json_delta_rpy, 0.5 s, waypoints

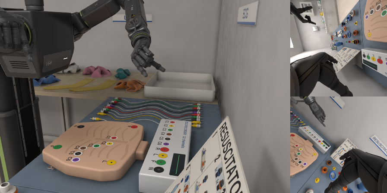R 258 -398 356, 0 0 -100, 100 0 0, 60, tips 13 -11 103, 13 88 104, 5 36 63, -9 34 55, -18 33 50. L 532 -156 286, 73 -32 -60, 38 92 -2, 60, tips 13 11 103, 13 -88 104, 5 -36 63, -8 -33 56, -18 -33 50. Base. Camera 653 -850 431, -20 93 -30, 98 21 0

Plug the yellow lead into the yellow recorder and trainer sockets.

{"right": {"position": {"x": -0.3, "y": 0.1, "z": 0.1}, "rotation": {"roll": -0.1, "pitch": 0.0, "yaw": 0.0}, "thumb": {"thumb_x": -0.2, "thumb_y": 0.3, "thumb_z": 0.1}, "index": {"index_x": 0.8, "index_y": 1.4, "index_z": -0.1}, "middle": {"middle_x": 0.1, "middle_y": -0.2, "middle_z": -0.1}, "ring": {"ring_x": -0.2, "ring_y": 0.2, "ring_z": 0.8}, "little": {"little_x": 0.4, "little_y": -0.1, "little_z": -0.2}}, "left": {"position": {"x": 18.9, "y": 109.9, "z": -138.9}, "rotation": {"roll": 59.3, "pitch": 1.6, "yaw": -66.2}, "grip": 0.76, "thumb": {"thumb_x": -0.1, "thumb_y": -0.3, "thumb_z": 0.1}, "index": {"index_x": 0.8, "index_y": -1.4, "index_z": -0.1}, "middle": {"middle_x": 0.0, "middle_y": 0.2, "middle_z": -0.1}, "ring": {"ring_x": 0.0, "ring_y": -0.1, "ring_z": -0.1}, "little": {"little_x": 0.2, "little_y": 0.0, "little_z": -0.1}}, "base": {"forward": -0.1, "left": 0.1, "turn_left": 0.0}}
